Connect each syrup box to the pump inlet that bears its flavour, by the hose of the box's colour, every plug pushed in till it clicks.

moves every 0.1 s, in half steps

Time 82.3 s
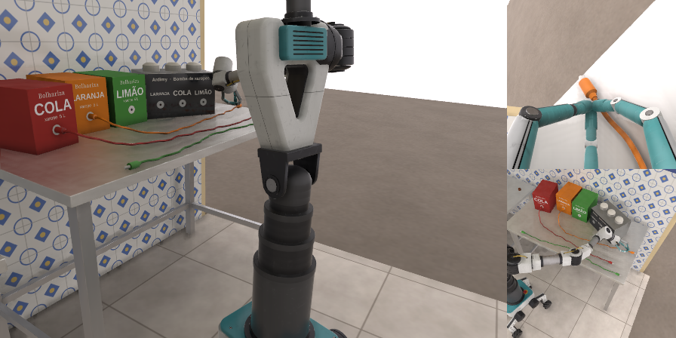C519 R476577728516563576487578439000t500496702i505504702m494503702e529518607

R500454494t500513495i486491494m515492494
Rt500517493i481488491m519489491
Rt500501498i498497498m503498498
hold
hold
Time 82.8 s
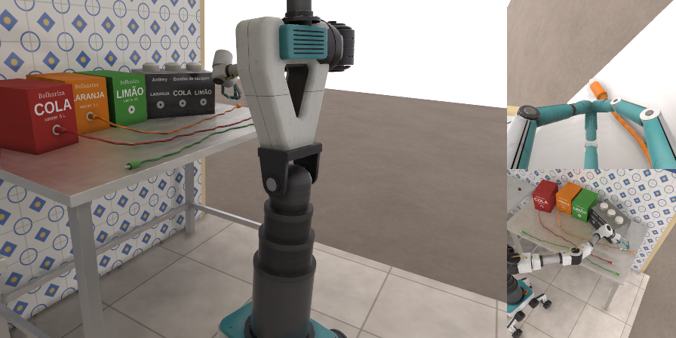C519 R476572727516563576488578439000t500495700i505504701m494503701e530515607

Rt500510496i488492494m513493494
Rt500514494i484490492m517491492
Ri483490492m518491492
hold
Rt500513495
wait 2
R505496496
R512496498 B500501503
R523496501500502500500 B500501506
R534496501500504500500 B500501508
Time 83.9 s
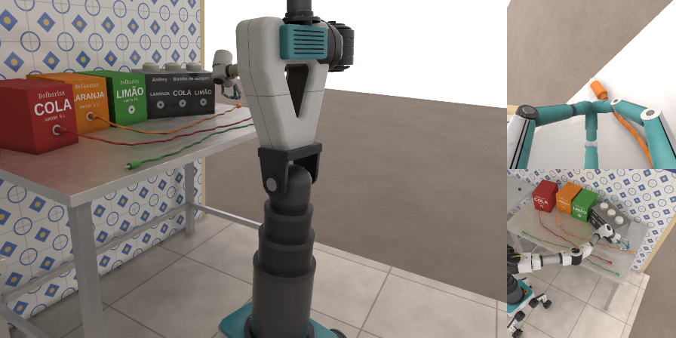C519 R475572727516563576488578439000t500496699i504504700m495503700e530515607

R546496506500506500500 B500502510
R560498509500506500500 B500502513
R569496511500506500500 B500502515
R580496511500508500500 B500503517
R589496514500510500500 B500503519
